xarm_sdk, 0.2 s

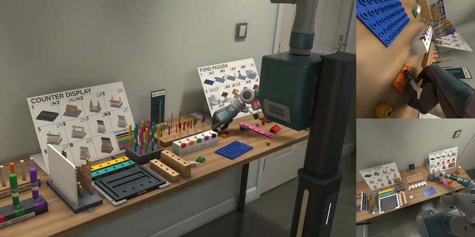R 556 -180 6, 47 -3 -88, 5 100 -1, 10, tips 18 29 107, 17 65 108, 7 43 74, -10 40 66, -22 39 60. Base. Camera -709 1152 785, 71 -60 -37, -64 -77 4
arm.set_servo_cartesian([555.7, -179.5, 5.9, -179.6, 27.8, 177.5])
arm.set_gripper_position(91)
arm.move_thumb(17.6, 28.9, 106.6)
arm.move_index(17.4, 65.3, 107.9)
arm.move_middle(6.5, 43.1, 74.4)
arm.move_ring(-9.7, 40.5, 66.0)
arm.move_little(-21.5, 39.2, 59.6)
base.move(0.0, 0.0, 0.0)

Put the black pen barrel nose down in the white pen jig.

arm.set_servo_cartesian([556.4, -179.6, 1.1, -179.6, 27.8, 177.5])
arm.set_gripper_position(92)
arm.move_thumb(18.0, 29.2, 106.5)
arm.move_index(17.6, 65.7, 107.9)
arm.move_middle(6.5, 43.2, 74.6)
arm.move_little(-20.8, 38.8, 59.5)
